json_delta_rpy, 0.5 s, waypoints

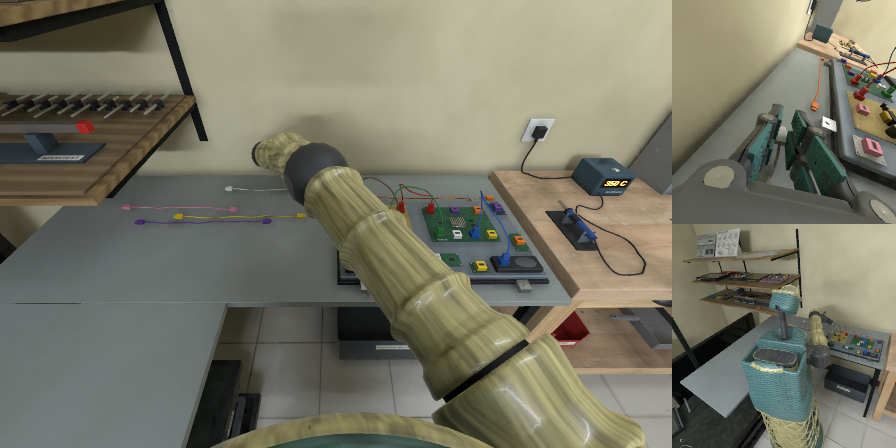R 996 -187 922, -4 -90 -43, -100 5 0, 15. Base. Head -12 42. Camera 132 -17 1494, 72 -16 -67, -21 -98 0

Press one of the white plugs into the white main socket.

{"arm": {"position": {"x": -28.3, "y": -159.0, "z": 89.0}, "rotation": {"roll": 30.8, "pitch": -1.2, "yaw": -0.6}, "grip": 0.00}}
